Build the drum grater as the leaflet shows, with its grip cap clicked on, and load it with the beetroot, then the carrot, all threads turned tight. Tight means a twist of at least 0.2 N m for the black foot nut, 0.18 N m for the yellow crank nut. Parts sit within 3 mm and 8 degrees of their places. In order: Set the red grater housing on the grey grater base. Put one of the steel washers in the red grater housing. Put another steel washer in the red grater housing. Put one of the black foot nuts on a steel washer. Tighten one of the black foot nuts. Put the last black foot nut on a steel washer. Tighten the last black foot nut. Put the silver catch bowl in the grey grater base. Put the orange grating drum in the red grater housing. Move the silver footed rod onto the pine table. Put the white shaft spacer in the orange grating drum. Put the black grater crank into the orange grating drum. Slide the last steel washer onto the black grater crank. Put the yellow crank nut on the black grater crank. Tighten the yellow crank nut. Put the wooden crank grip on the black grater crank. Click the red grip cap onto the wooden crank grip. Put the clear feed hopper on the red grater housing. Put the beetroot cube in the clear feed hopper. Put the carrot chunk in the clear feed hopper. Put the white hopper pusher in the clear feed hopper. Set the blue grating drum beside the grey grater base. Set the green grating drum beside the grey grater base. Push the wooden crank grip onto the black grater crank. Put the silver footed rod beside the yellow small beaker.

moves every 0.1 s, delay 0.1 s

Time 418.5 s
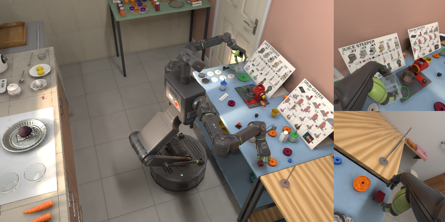C546 R649875508500600500530500405046t515516625i524577625m506577625r490540566l479539560e575823493 L643830702509587451401501483039t516483624i523429626m506429625r490458556l478458551e548821732

L524476463500496500500e527477476
L526486460500496500500e524482475
L526493459500496500500
L527498458500497500500
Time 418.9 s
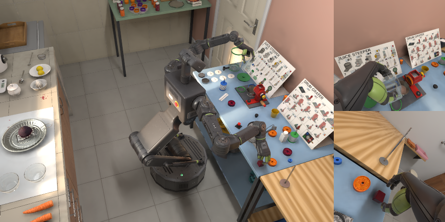C546 R649875508500600500530500405046t515516625i524577625m506577625r490540566l479539560e575823493 L654821686511587452403500477039t516483624i523429626m506429625r490458556l478458551e559813721

L527499458500497499500
L527500458500497499500
L526503459500496499500
L524514462500496500500e520498466
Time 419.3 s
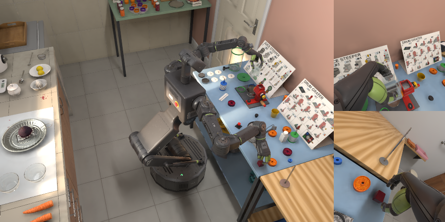C546 R649875508500600500530500405046t515516625i524577625m506577625r490540566l479539560e575823493 L666822667513587452404500473039t516483624i523429626m506429625r490458556l478458551e570810706

L520522467500497500500
L512516481t500484497i500508498r500499500
L503506495500499499500
R499498501 L499499502
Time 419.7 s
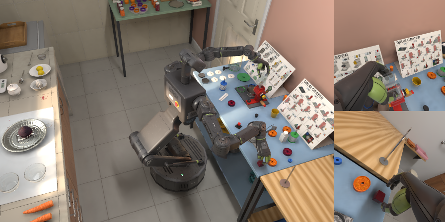C546 R649875508500600500530500405046t515516625i524577625m506577625r490540566l479539560e575823493 L674829656515587453405500470039t515483624i524429626m506429625r490457556l478458551e575812699

hold
hold
hold
hold
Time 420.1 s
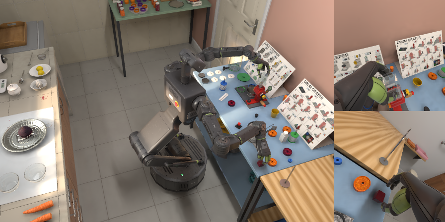C546 R649875508500600500530500405046t515516625i524577625m506577625r490540566l479539560e575823493 L674829656516587453405501469039t514483624i524429625m506429625r490457556l478458551e575812699

L499504499
L500508497501501500500e500500498
L501510497t502484498e501498497
L501508498501501500500e501499497
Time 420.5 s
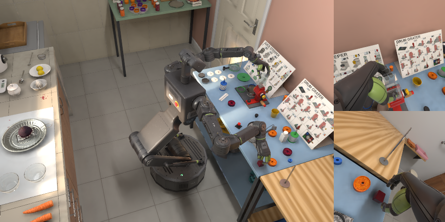C546 R649875508500600500530500405046t515516625i524577625m506577625r490540566l479539560e575823493 L674831655515587454405501470039t514483624i524429625m506429625r490457556l478458551e575812699

L500508499500501500500e501502499
L499508500
L498509501
L498510501
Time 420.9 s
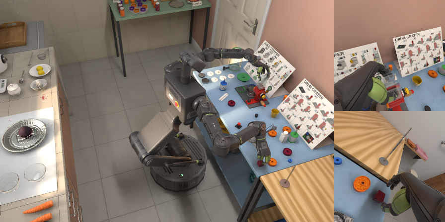C546 R649875508500600500530500405046t515516625i524577625m506577625r490540566l479539560e575823493 L675835654515587454404501471039t515484625i524429625m506429625r490457556l478458551e575813699

L499506501
hold
hold
R502513501
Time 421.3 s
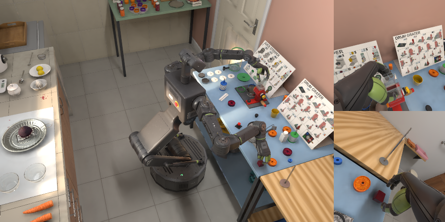C546 R649875508500600500530500405046t515516625i524577625m506577625r490540566l479539560e575823493 L675838655515587454404501471039t515484625i524429625m506429625r490457556l478458551e575814700

R504526502500499500500
R503526502
R500518501
R499508500
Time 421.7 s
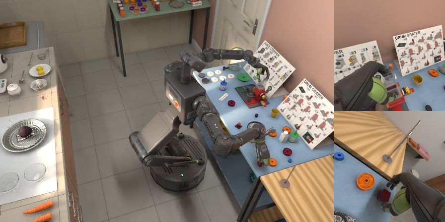C546 R651884508500600500531500405046t515516625i524577625m506577625r490540566l479539560e577822494 L675838655515587454404501471039t515484625i524429625m506429625r490457556l478458551e575814700

hold
R499499500
hold
Rt500506500i500495500m500495500 Lt503484497m500508497
hold
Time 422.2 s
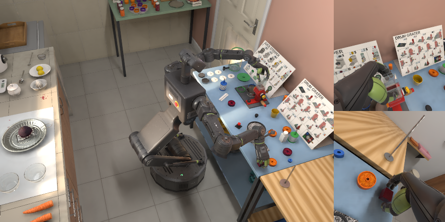C546 R651886508500600500531500405044t515517625i524576625m506576625r490540566l479539560e577822494 L675838655515587454404501471039t515484625i524429625m506430625r490457556l478458551e575814700

Rt500506500m500495500
Rt500505500i500496500m500495500
Rt500505500i500496500m500495500
Rt500505500i500496500m500495500
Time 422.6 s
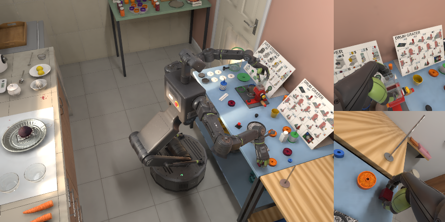C546 R651886508500600500531500405031t515524625i524570625m506569626r490540566l479539560e577822494 L675838655515587454404501471039t516484624i524430625m506430625r490457556l478458551e575814700

Rt500500499i500496500m500499500
Rt500503499i500499500m500498499
Rt500508498i500499499m500497498r500500499l500500499
Rt501513497i500497499m500495498r500500497l501500497
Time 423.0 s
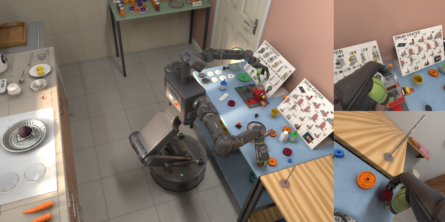C546 R651886508500600500531500405029t515524624i524569625m506568625r490540566l479539559e577822494 L675838655515587454404501471039t516484624i524430625m506430625r490457556l478458551e575814700

Rt501513497i499495499m500494498
Rr500500497l501501497
Rr500500497l501500497
Rl500500498
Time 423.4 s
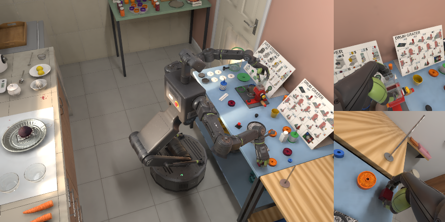C546 R651886508500600500531500405028t515526624i523569625m506568625r490540562l479539556e577822494 L675838655515587454404501471039t516484624i524430625m506430625r490457556l478458551e575814700

Rr500500497l500500498
R500496501 Lt502488498i499505499m499505498
R500484501r500501497l500501498 Lt500496500i500502500m500502500
R502472504500499500500e500503500 Lt500501500i500499500m500499500
